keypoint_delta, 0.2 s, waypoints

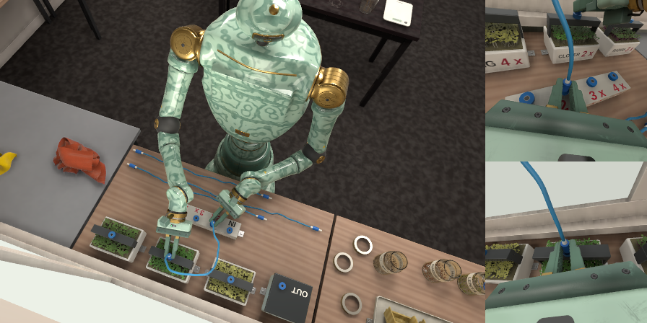R -173 1090 159, -14 49 -86, -99 -1 16, 14. L -27 1154 290, -63 49 -60, -68 0 73, 14. Base. Camera 1226, 6 90 43, 100 -7 0

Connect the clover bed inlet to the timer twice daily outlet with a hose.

R500499500485499502513499498 L499512497512508493492508513 B500500500
